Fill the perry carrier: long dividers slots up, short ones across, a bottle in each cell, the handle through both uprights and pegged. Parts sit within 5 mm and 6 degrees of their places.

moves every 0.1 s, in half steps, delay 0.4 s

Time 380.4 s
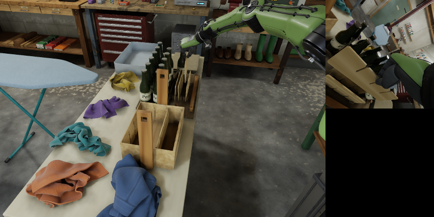C539 R533631532502591541402493521000t515540624i517552625m507545563r490543556e584556451

hold
R501492499
R501484499e500484500
R500478500e500478500
R500482497e500484500
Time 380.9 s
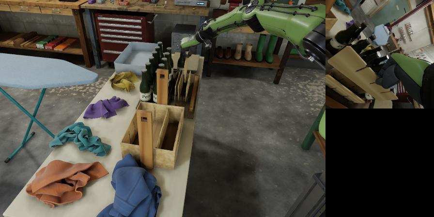C539 R533631532502591541402493521000t515540624i517552626m507545563r490543556e584556451

Re500492500
hold
hold
hold
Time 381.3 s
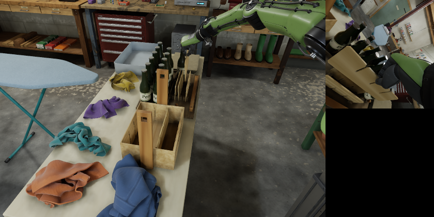C539 R533628532502591541402493521000t515540624i517552626m507545563r490543556e584553451

hold
R487484494494498500500
R474470487489496501500
R457454483486494501500
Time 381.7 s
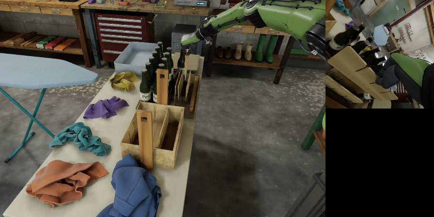C539 R533627532502591541402493521000t515540624i517552626m507545563r490543556e584552451

R447444482489490501500
R433432485497484500500
R424428486506480500500
R418434480510480504500
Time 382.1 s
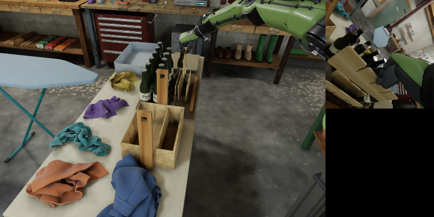C539 R529623530501593537402494519000t515540624i517552626m507545563r490543556e582550451

R414446474512478508500
R411464461513478512500
R412478451511480515500
R415490440508484521500
